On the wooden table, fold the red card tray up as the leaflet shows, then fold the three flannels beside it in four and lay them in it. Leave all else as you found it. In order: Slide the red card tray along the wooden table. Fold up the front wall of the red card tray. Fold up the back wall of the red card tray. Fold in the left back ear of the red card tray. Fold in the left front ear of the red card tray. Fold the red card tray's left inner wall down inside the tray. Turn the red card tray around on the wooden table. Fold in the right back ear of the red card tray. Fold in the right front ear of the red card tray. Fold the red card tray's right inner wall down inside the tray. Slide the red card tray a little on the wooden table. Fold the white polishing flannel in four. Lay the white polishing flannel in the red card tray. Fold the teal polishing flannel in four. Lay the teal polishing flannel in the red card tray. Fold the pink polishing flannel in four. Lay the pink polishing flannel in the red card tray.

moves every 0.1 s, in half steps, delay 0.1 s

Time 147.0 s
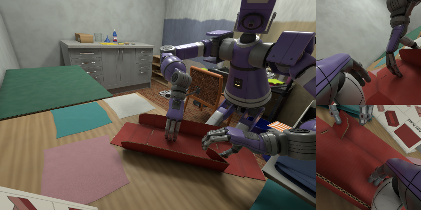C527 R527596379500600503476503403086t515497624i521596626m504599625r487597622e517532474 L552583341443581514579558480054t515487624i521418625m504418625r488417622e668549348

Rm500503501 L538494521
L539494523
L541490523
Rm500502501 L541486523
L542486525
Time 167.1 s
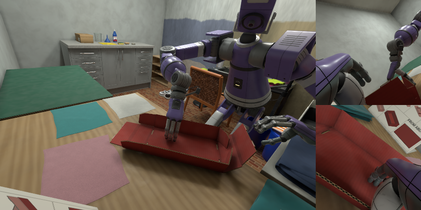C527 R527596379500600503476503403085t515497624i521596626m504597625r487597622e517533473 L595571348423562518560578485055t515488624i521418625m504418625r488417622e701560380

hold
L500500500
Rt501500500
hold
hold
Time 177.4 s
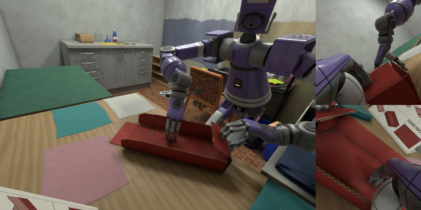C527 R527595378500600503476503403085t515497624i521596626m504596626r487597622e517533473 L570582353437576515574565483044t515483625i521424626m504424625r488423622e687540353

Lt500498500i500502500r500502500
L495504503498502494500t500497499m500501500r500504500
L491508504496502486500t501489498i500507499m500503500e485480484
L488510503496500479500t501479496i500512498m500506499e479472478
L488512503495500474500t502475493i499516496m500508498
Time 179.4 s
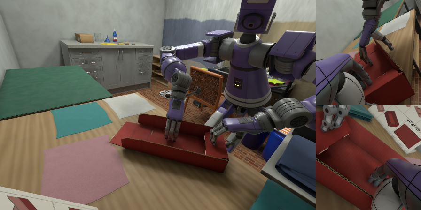C527 R527596379500600503476503403085t515497624i521596626m504597625r487597622e517533473 L565586354477597505595524478038t515479625i521427626m504426626r488427622e672534344

hold
Lm501502499
L500506500499502496500t500496500i500505500m500502499r500505500
L498510501497502485500t500495500i500506500r500506500
L498512501495500474500t500495500i500501500m500501500r500506500
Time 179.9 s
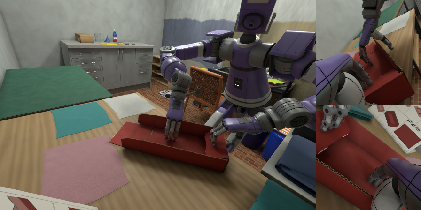C527 R527596379500600503476503403085t515497624i521596626m504597625r487597622e517533473 L565587354478597505595523477036t515479625i521428626m504427625r488427622e672534344

L500510500495500477500t500495500r500506500
L503510501495500482500t500495500m500499500r500501500
L504512499496500483500t500495500
Rm499501501 L504510499498500482500t500495500
L504508499498500482500t500496500
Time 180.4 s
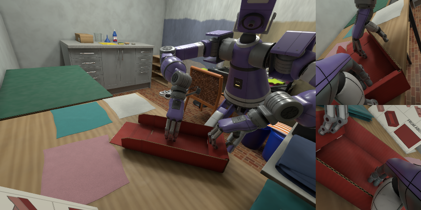C527 R527596379500600503476503403085t515497624i521596626m504597625r487597622e517533473 L566588354495600501597505477027t515471625i521429626m504428625r488432622e665536342

L503508501496500483500t500496500
L504510499497500485500t500496500
L504510499498500487500t500496500
Rm500501500 L504508499499500491500t500496500
Lt500496500
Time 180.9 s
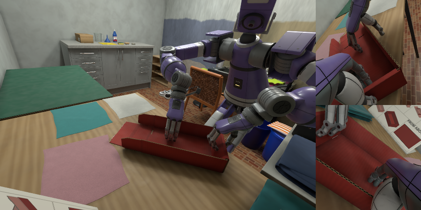C527 R527595379500600503476503403085t515497624i521596626m504597626r487597622e517533473 L567589354508600498597491477022t515465625i521429626m504427625r488432622e659538341

Lt499496500
Lt500494498i500505499m500502500r500502499
Lt502483493i500512497m500505499r500504499
Lt503473487i500518495m500508498r500505499
Rm500502500 Lt503473486i500518495m500508497
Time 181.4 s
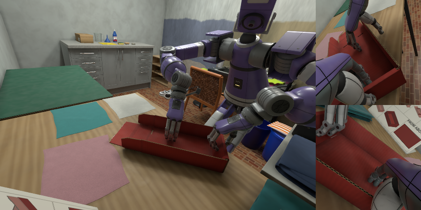C527 R527596379500600503476503403085t515497624i521596626m504597626r487597622e517533473 L567590354510599497597490477016t515461624i521430625m504429625r488432621e659538341

Lt503473487r500505499
hold
hold
L503506501t504468483i499520494m500508498r500506499
L504510499t505464479i499523492m501510497
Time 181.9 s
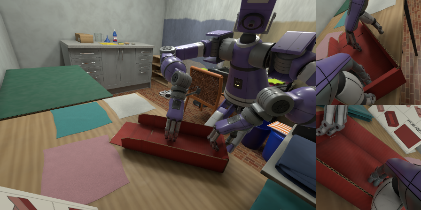C527 R527596379500600503476503403085t515497624i521596626m504597625r487597622e517533473 L567590354509600497597490477014t515460624i521432625m504430624r487432621e659538341

Rm499502499 L506512498t505463478r501506498
L509516499i499524492r501507498
Rm499501500 Lm500511497
L507518500
L507520500
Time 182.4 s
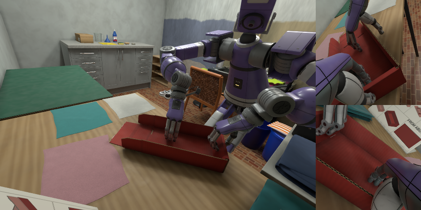C527 R527596379500600503476503403086t515497624i521596626m503598625r487597622e517533473 L567590354508600497597492477014t515460624i521432625m504430625r488432621e660538341

L507522500
Rm500499500 L508524497t505463478r500505499
L509526499
Rm501499500
hold
Rm501498501
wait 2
L506522498503500493500
L506518498502500496500
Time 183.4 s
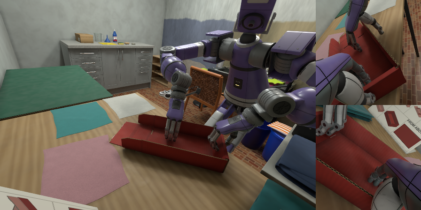C527 R527596379500600503476503403085t515497624i521596626m504597626r487597622e517533473 L567590354507600497597492477013t515460624i521432625m504430625r488432621e660538341

L504514499
L503510501503500498500
L503506501
L503504501501500502500
L503500501502500511500
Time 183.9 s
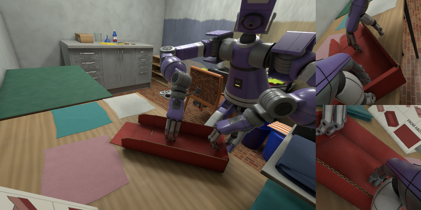C527 R527596378500600503476503403085t515497624i521596626m504597626r487597622e517533473 L567590354506600498597493477013t515460624i521432625m504430625r488432621e661538341

L504498499506500520500
Rm500499500 L506496498509500525500
L504494499506500524500
L501496502504498517500
Rm501500500 Lt505468481i499523491m500510496r500506498
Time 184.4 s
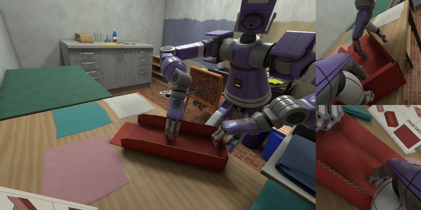C527 R527595378500600503476502403085t515497624i521596626m503596625r487597622e517533474 L568589354488599503596513477003t516453621i521436625m504434624r488434621e670535343

hold
hold
Rm501501500 L499498498500500500500
hold
L499500498
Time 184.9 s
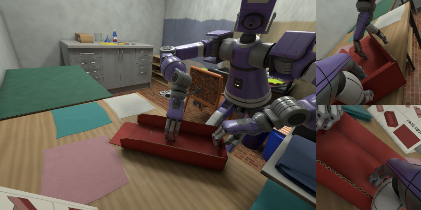C527 R526595378500600503476502403085t515497624i521597626m504596625r487597622e517533474 L568589354486599503596514477003t515453621i519435625m503434624r487434621e671535343

Rm501501501
Lt505471482r501506498
Ri500500499m501501501 L497502499498500494500
L497504499497500488500
L500506500497498485500
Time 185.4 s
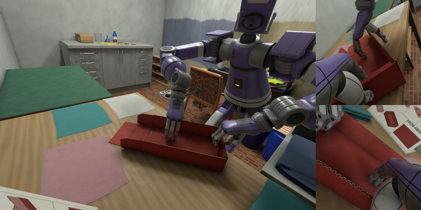C527 R526595378500600503476502403085t515497624i521596625m504597625r487597622e517533474 L568589354491600502597509476003t515453621i519436625m503435624r487434621e669536343

L500506500496498483500
L499506498496500486500
L497506499497500488500
L500508500497498488500
Rm500499500 L500510500497498488500
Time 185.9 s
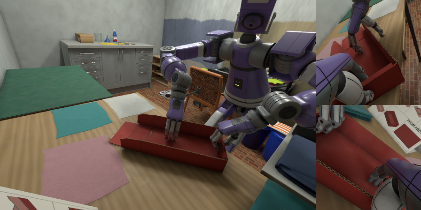C527 R527596379500600503476503403086t515497624i521597625m504598625r487597622e517533473 L568590354502600500597498477003t515454622i519436625m503435624r487435620e664537342

hold
L502510499499500496500
hold
Rm500498500
hold
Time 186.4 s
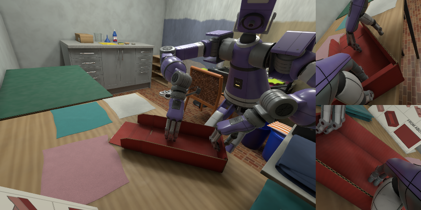C527 R527596379500600503476503403086t515497624i521597625m504598625r487597622e517533473 L568590354506600498597494477003t515454622i519436624m504435624r488435620e662538342

hold
Ri500500501
hold
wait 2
Rm500498501 L500510500498500487500t504473485i501520492m501507497r500504499e478498495
L497510499495500474500t503477488i501518494m501506498r500503500
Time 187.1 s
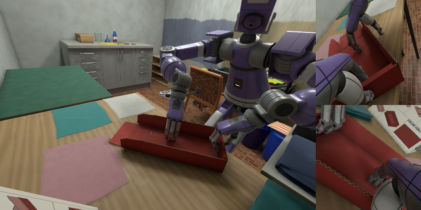C527 R527596379500600503476503403085t515497624i521597626m504597625r487597622e517533473 L568590354507600498597493477003t515454622i519436624m504435624r488435620e662538342

L497508499494498468500t503480490i501516494m501504498
Rm500498500 L498508501494498468500t502481491i501514496m500503500r500502500
L500508500496500479500t502481491i500512496
Lt502482492i500511497m500502500
Li500510497m500501500
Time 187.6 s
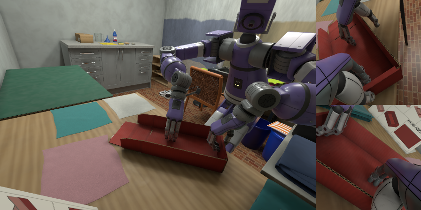C527 R527596378500600503476503403085t515497624i521597626m504597625r487597622e517533473 L567590354527596494593472478005t515457623i521437624m504436623r487436620e650539340

Lt501482492
Lt501483492
Lt501483493r500501500
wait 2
L504508499501500502500t500491497i500505499m500501500
L503506501502500506500t500500499i500501500m500501500r500501500
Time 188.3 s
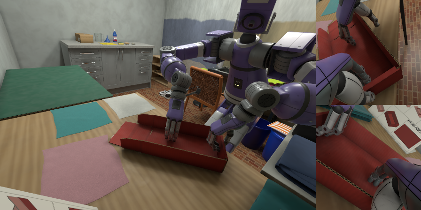C527 R527596378500600503476503403085t515497624i521597626m504597625r487597622e517533473 L567590354527596494593472478005t515457623i521437624m504436623r487436620e649539340

L501504502503500508500t500501500i500499500m500499500r500499500
L498502501502500511500t500501500i500498500m500498500r500498500
Rm499499500 L497500502505500518500t500501500i500497500m500497500r500497500
L496500501507500522500t500501499i500497500m500496500r500496500
L497500499504500514500t500501499m500498500r500498500
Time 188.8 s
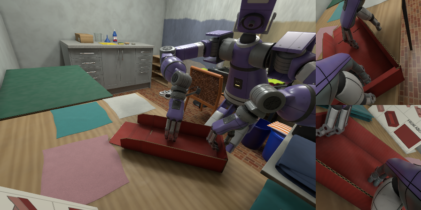C527 R527596378500600503476503403085t515497624i521597626m504596625r487597622e517533473 L566590354517599496596483477011t515461624i521435624m504434624r487435620e655538341

Li500501500m500501500r500501500
Li500503500m500503500r500503500
Li500504500m500504500r500503500
Rm501500501 Lt501499499m500504500
hold
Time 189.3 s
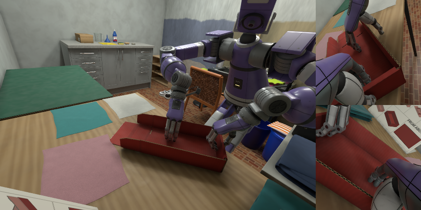C527 R527596379500600503476503403085t515497624i521597626m503596625r487597622e517533473 L566590354511599498597489477013t515463623i521436624m504434624r487435620e657538341

Rm501501501 L498500501501500502500m500501500
L500498500501500504500t500514501i500493501m500493501r500493501
L502496499500500507500t500524500i500486501m500486501r500487501
L503486501503500508500t500528500i500481501m500482501r500486501
L503476501504500509500t500517500m500486501r500487500
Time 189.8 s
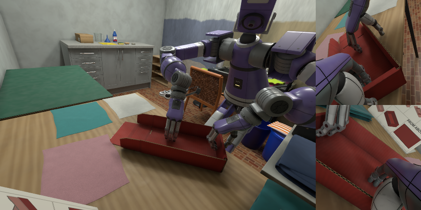C527 R526596379500600503476503403085t515497624i521597626m504596626r487597622e517533474 L566589354507600498597492477028t516474624i522431625m504431624r487430621e659538341

Rm500502500 L503472501502500511500t499507501
L504472499503500508500r500495500
L509472499
Rm501502500 L512476500t500499500
L512478497500500500500
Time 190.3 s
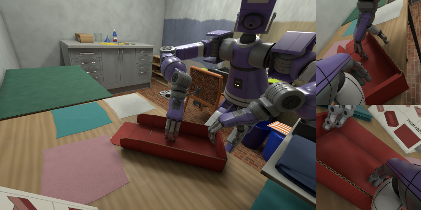C527 R527596379500600503476503403085t515497624i521597626m504596626r487597622e517533474 L567582354500600500597500477058t515490625i522417626m504417625r487416621e664535341

Rm501503500 L514478496
L517488496
L521498496
L523502495
Rm500502500 L522502493
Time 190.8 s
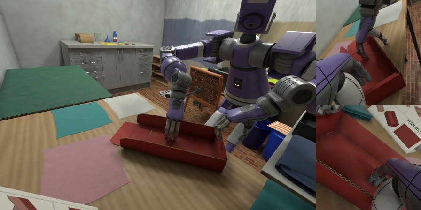C527 R526596379500600503476503403085t515497624i521597626m504597625r487597622e517533474 L571578353500600500597500477057t515489624i522417626m504417625r487416622e668531342

L514506496
L504510499
Rm500502500 L500510500
L499510498
L499510498
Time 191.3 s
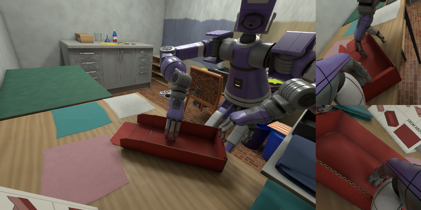C527 R527596379500600503476503403085t515497624i521597626m504597625r487597622e517533474 L575579353500600500597500477057t515489624i522417626m504417625r487416622e671530343

L500508500
L500508500i499499500
L500510500
hold
hold
